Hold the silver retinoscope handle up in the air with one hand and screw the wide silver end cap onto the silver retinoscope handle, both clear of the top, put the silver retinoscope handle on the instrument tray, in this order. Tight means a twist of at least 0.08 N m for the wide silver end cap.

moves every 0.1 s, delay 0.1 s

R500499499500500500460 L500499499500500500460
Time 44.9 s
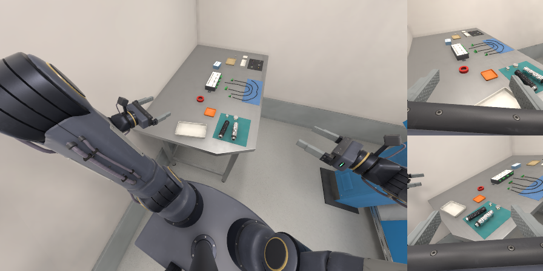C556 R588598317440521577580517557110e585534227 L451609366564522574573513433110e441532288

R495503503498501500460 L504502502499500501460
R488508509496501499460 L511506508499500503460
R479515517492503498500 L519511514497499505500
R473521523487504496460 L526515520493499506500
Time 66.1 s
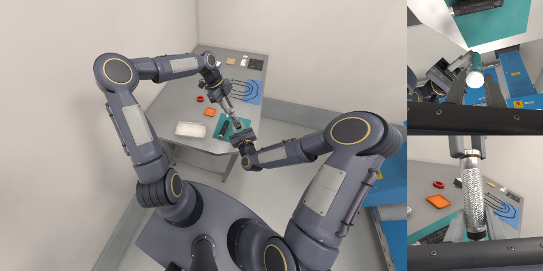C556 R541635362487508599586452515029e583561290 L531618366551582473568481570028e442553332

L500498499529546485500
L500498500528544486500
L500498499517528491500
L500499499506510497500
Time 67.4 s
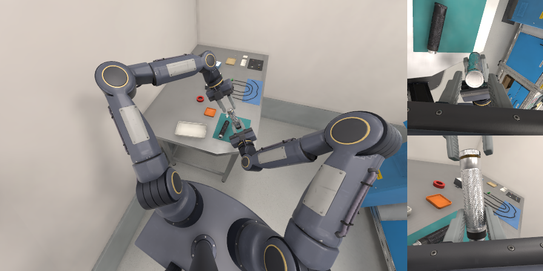C556 R541635362487509599586452515029e583561290 L531617366551582473583445491039e437561337

L501499497473455515500
L501500498472454515500
L500500499472454514500
L500499499471454515500
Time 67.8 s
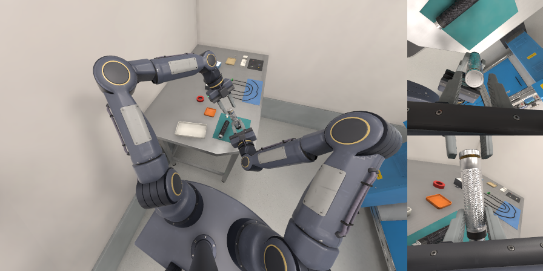C556 R541635362487509599586452515029e583561290 L531618366551582473577471556039e441555333

L500499498471454515500
L500499498472454515500
L500500498472454515500
L500500499471454515500
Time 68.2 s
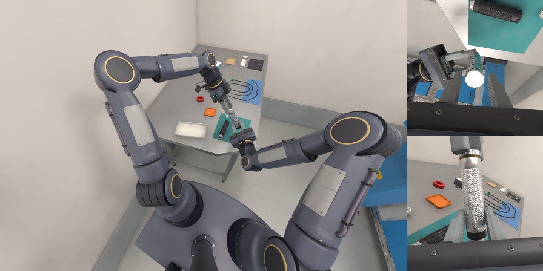C556 R541635362487509599586452515029e583561290 L531618366551582473532510594039e445550330

L500500499472455514500
L500499499472454515500
L500499498471453515500
L500499498471453515500
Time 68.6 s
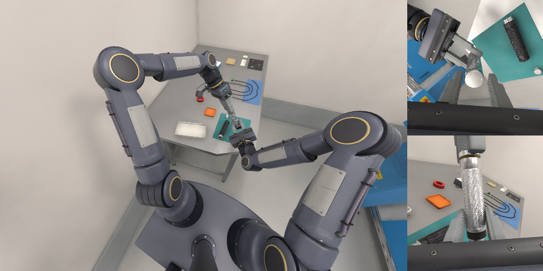C556 R541635362487509599586452515029e583561290 L531618366551582473456551574039e449546327

L500500499472454514500
L501499499472454515500
L500499499471455515500
L500499499471454515500
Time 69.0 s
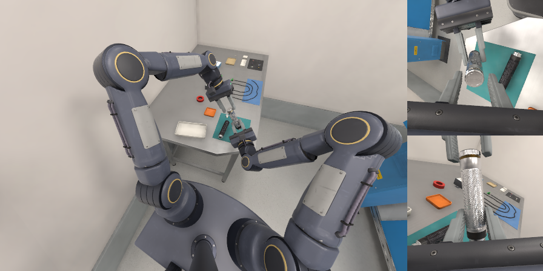C556 R541635362487509599586452515029e583561290 L531618366551582474418555514039e453544325

L500499499472454514500
L500499498472454514500
L500500498472454515500
L500500499472454515500e506499498
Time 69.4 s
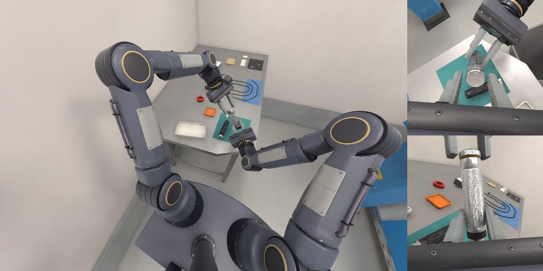C556 R541635362487509599586452515029e583561290 L531618366551582473425527439039e456542323

L500499499471453515500
L500499499472454514500
L500499499472455515500
L500499498471454515500
